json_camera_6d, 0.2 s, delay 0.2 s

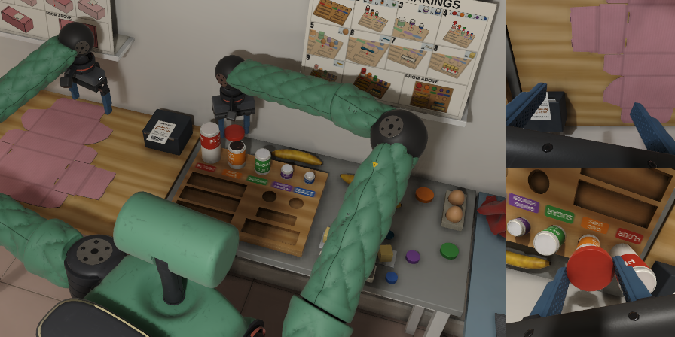R -53 -107 1720, 0 68 73, -98 15 -14, 58. L -452 -187 1700, -1 68 73, -85 -39 35, 110. Camera 1359, 1 -68 -73
{"right": {"position": [-0.053, -0.107, 1.720], "rotation": [0.206, 0.717, -0.666, -0.978, 0.154, -0.138], "gripper": 0.058}, "left": {"position": [-0.452, -0.187, 1.700], "rotation": [-0.522, 0.619, -0.587, -0.853, -0.386, 0.352], "gripper": 0.110}}

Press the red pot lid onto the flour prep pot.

{"right": {"position": [-0.119, -0.132, 1.749], "rotation": [0.206, 0.714, -0.669, -0.979, 0.151, -0.140], "gripper": 0.048}, "left": {"position": [-0.452, -0.187, 1.700], "rotation": [-0.522, 0.619, -0.586, -0.853, -0.386, 0.352], "gripper": 0.110}}
